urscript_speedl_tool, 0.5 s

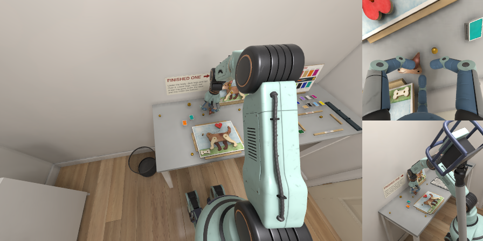R 184 621 537, 0 100 0, -75 0 67, 34, tips 0 -25 132, 22 12 133, -22 12 132. Base. Camera 665, 0 81 58, 100 0 0

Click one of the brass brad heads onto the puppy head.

speedl(in_tool([0.066, 0.025, -0.004, 0.00, -0.01, -0.06]), a=5)
rq_move(194)
set_thumb([0.000, 0.000, 0.000])
set_index([0.000, 0.000, 0.000])
set_middle([0.000, 0.000, 0.000])
set_base([0.000, 0.000, 0.000])
